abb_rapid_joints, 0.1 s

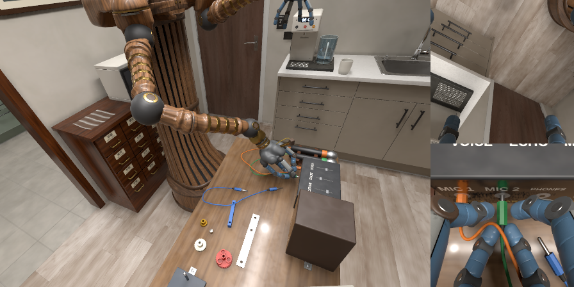R joints 42 74 -118 95 25 -44 -150, 815 -145 55, 64 17 -75, -34 -82 -47, 23, tips 0 -27 179, 28 0 179, -1 16 182, -15 0 181. L joints -16 108 74 112 -112 -97 -10, 469 568 528, 0 0 -100, 0 -100 0, 195, tips 0 110 179, 110 0 179, 0 -110 179, -110 0 179. Torso joints 420. Base. Camera 985 -786 754, -53 56 -63, 77 63 -10
T_ROB_R: MoveAbsJ [41.8,74.0,-117.6,94.9,25.1,-43.6,-150.4], vmax, fine, tool0;
T_ROB_R: g_MoveTo 22.9;
T_ROB_R: Set_thumb [0.0,-26.9,178.9];
T_ROB_R: Set_index [27.6,0.3,178.9];
T_ROB_R: Set_middle [-1.0,15.6,181.7];
T_ROB_R: Set_ring [-15.1,-0.4,181.1];
T_ROB_L: MoveAbsJ [-16.3,107.7,74.1,112.5,-112.5,-97.2,-10.0], vmax, fine, tool0;
T_ROB_L: g_MoveTo 195.4;
T_ROB_L: Set_thumb [0.0,109.8,178.8];
T_ROB_L: Set_index [109.9,0.0,178.8];
T_ROB_L: Set_middle [0.0,-109.9,178.8];
T_ROB_L: Set_ring [-109.8,0.0,178.8];
Set_torso [419.8];
Set_base [0.0,0.0,0.0];

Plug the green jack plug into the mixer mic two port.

T_ROB_R: MoveAbsJ [41.0,74.0,-117.1,93.4,25.1,-42.8,-150.5], vmax, fine, tool0;
T_ROB_R: g_MoveTo 7.6;
T_ROB_R: Set_thumb [0.0,-27.0,178.9];
T_ROB_R: Set_index [27.7,0.4,178.9];
T_ROB_R: Set_middle [-3.1,4.0,176.1];
T_ROB_R: Set_ring [-1.7,0.5,174.5];
T_ROB_L: MoveAbsJ [-16.3,107.7,74.1,112.4,-112.4,-97.2,-10.0], vmax, fine, tool0;
Set_base [0.2,0.1,0.0];
